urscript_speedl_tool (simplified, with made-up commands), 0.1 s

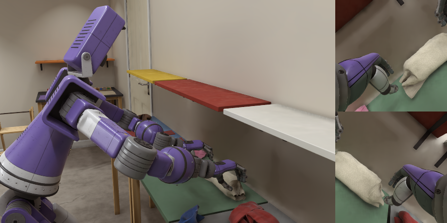R 241 532 1137, 52 84 18, 74 -54 39, 36, tips 15 21 125, 21 72 126, 4 72 125, -13 73 121. L 160 539 1384, 53 83 18, -83 55 -11, 36, tips 15 -21 124, 21 -73 126, 4 -73 125, -12 -72 122. Base. Camera 605, 0 22 98, 100 2 0

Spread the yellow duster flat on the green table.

right: speedl(in_tool([0.052, -0.022, -0.123, 0.28, 0.05, -0.06]), a=5)
right: rq_move(158)
right: set_thumb([0.000, 0.000, 0.000])
right: set_index([0.000, 0.000, 0.000])
right: set_middle([0.000, 0.000, 0.000])
right: set_ring([0.000, 0.000, 0.000])
left: speedl(in_tool([-0.079, 0.034, -0.102, -0.24, 0.04, 0.05]), a=5)
left: rq_move(156)
left: set_thumb([0.000, 0.000, 0.000])
left: set_index([0.000, 0.000, 0.000])
left: set_middle([0.000, 0.000, 0.000])
left: set_ring([0.000, 0.000, 0.000])
set_base([0.000, 0.000, 0.00])
